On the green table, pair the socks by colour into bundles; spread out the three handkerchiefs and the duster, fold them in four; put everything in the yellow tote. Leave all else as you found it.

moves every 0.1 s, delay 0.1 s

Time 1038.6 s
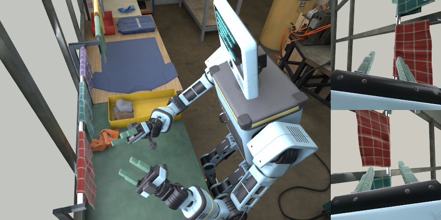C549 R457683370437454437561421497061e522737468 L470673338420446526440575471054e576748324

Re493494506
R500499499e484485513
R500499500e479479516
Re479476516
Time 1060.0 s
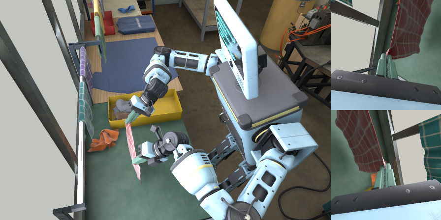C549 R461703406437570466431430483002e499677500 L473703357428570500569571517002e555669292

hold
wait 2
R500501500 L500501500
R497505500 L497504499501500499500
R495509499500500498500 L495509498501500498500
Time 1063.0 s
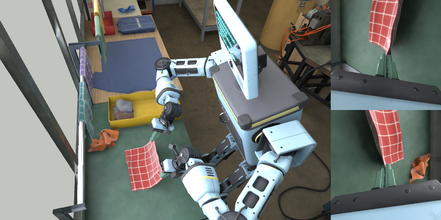C549 R490749413454586476416449479002e503699502 L502749364449586501584550521002e557690291

R516518504501500497500 L516518504499500496500
R516519504502500497500 L517519504499500497500
R516519504502501497500 L517519504500499497500
R516519503502501497500 L516518504500499497500
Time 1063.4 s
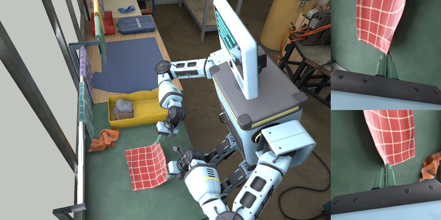C549 R497757415457588479414453479002e504704502 L509757366453588499586546521002e556694293

R517518503502501497500 L516518504499500496500
R517518504502501496500 L517518504499500496500
R516516504503500497500e502506496 L516515503499499496500
R515514503503501497500 L515513503499499496500
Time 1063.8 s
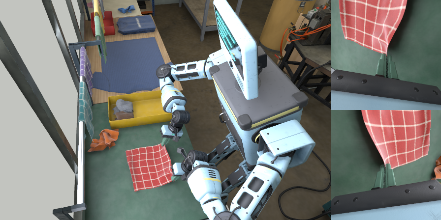C549 R504765416461590482412458479002e505709501 L516765367458591498588542521002e556699294

R511510502502501497500 L512510503499499496500
R508508502 L509508502
R505504501501500499500 L504504501
hold
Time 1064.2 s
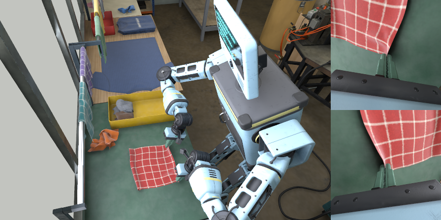C549 R509770418464592485410462478002e506711499 L521769369462592497590538522002e556702296

R500500500 L500500500
hold
L500500500500500499500
R502500501500500499500 L502500501
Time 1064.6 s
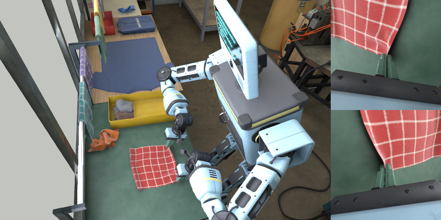C549 R510770418465592486410462478002e506711499 L522770369462593497590537522002e556702296

R504500501501500498500 L504500501500500498500
R507500502501500496500 L507500501500500496500
R509499503501500495500 L509499502501500495500
R510499504502500494500 L511499503501500494500
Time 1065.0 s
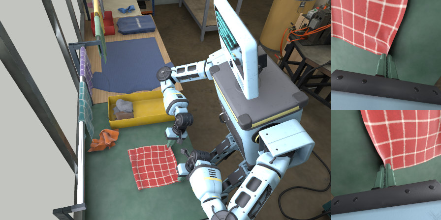C549 R512770419468594487409466478002e506711499 L524770369466594497592534522002e556702296

R511500505502500494500 L512500502501499494500
R512500504502501494500 L511500502501499494500e497497501
R512500504502501494500 L512500502501500493500
R511499504502500494500 L511500503501500493500
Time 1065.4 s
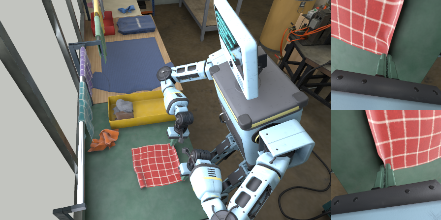C549 R516770420475596489406474477002e506711499 L528770370473596498594526524002e555701296

R509499504502500495500 L510500502500500495500
R507500503501500496500 L508501502500500496500
R505500502501500497500 L506500501500500497500
R503500501 L503500501500500498500
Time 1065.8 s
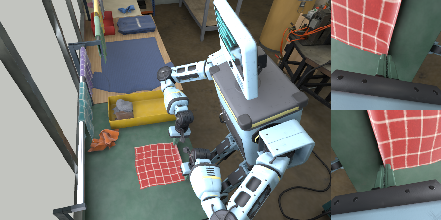C549 R520770422483598492405482477002e506712500 L533770371482598499595518524002e555701296

hold
hold
hold
R500501500501500498510 L501500500500500498510
R501501500502500496532 L501501500500500496532
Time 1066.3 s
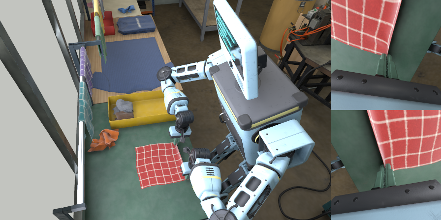C549 R521770422484598492404482477002e506712500 L533770371483598499596517524002e555701297

R502501501503500494500 L501501500500500494500
R503500501504500493512 L502500501500500493512
R503498501503500494500e497494497 L502497502500500493500
R504494501502500495500 L502494502501500494500
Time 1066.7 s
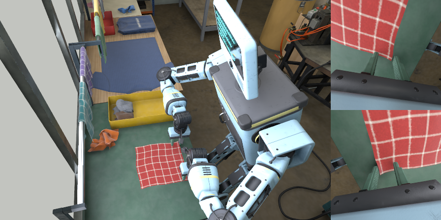C549 R521770423491600497403491476037e506712498 L534770372491600499597509524037e554701297

R504490502501500495500 L502490502501500495500
R504487502501500496500 L502487502501500496500
R502487502501500497500 L501487502
R502490501 L501490501500500498500
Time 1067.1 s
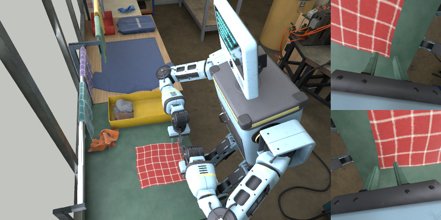C549 R523766423498600499403498476037e505709498 L535766373498600500597501524037e552698298

R501495500500500499500
R501498500 L499498500
L500500500
hold
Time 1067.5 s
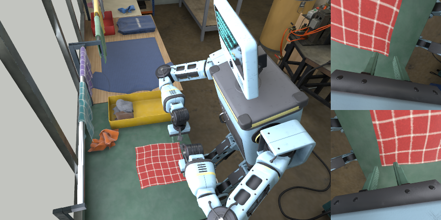C549 R523763423500600500403500476037e504707498 L535763373500600500597500524037e552697298

hold
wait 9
R500503500 L500503500
R500506500 L499506500
R500509500 L499509501
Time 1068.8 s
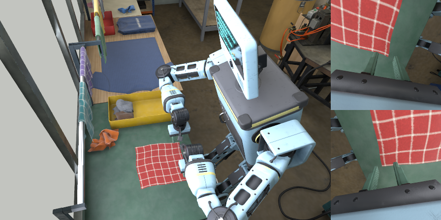C549 R524764424500600500403500476037e505708498 L535764373500600500597500524037e552697298

R499511500 L499510501
R500512500 L499512500
R500512500 L499512500
R500510500 L499510500
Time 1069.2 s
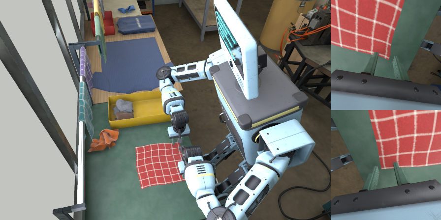C549 R524769424500600500403500476037e506710499 L535769373500600500597500524037e552700298

R500507500 L499507501
hold
L500501500
hold
